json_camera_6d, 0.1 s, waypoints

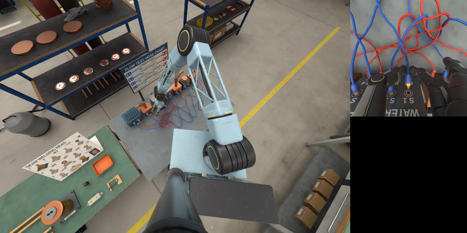R -126 -86 1174, -1 38 93, -79 56 -23, 2, tips 0 -15 177, 30 94 176, 0 11 179, -30 94 176. Base. Head 5 68. Camera 1174, 0 -38 -92
{"arm": {"position": [-0.126, -0.086, 1.174], "rotation": [0.611, 0.735, -0.295, -0.792, 0.564, -0.234], "gripper": 0.002, "thumb": [0.000, -0.015, 0.177], "index": [0.030, 0.094, 0.176], "middle": [0.000, 0.011, 0.179], "ring": [-0.030, 0.094, 0.176]}, "base": [0.000, 0.000, 0.000], "head": [0.095, 1.179]}

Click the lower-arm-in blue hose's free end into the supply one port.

{"arm": {"position": [-0.140, -0.101, 1.180], "rotation": [0.610, 0.735, -0.295, -0.792, 0.564, -0.234], "gripper": 0.000, "thumb": [0.000, 0.009, 0.166], "index": [0.030, 0.095, 0.177], "middle": [0.000, -0.024, 0.160], "ring": [-0.030, 0.095, 0.176]}, "base": [0.000, 0.000, -0.001], "head": [0.093, 1.178]}
